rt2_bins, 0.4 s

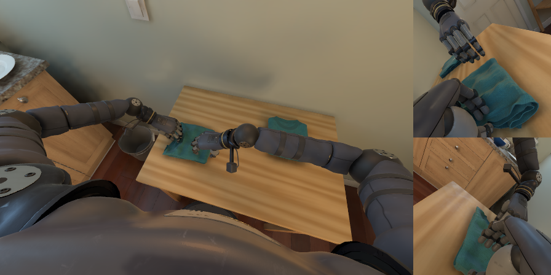R 358 78 853, 1 13 -99, 5 99 13, 45, tips 15 17 124, 21 77 125, 4 77 125, -13 77 122, -28 80 109. L 420 233 802, -1 -25 -97, 5 97 -25, 13, tips 15 -31 124, 21 -60 125, 4 -57 125, -13 -53 121, -28 -59 109. Camera 114 15 1431, 48 11 -87, 22 -98 0

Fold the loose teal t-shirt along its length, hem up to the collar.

0 128 128 128 128 128 128 134 128 128 128 128 128 128 128 128 128 128 128 128 128 128 128 128 126 128 108 129 128 255 128 124 128 128 133 128 128 133 128 128 131 128 128 133 128
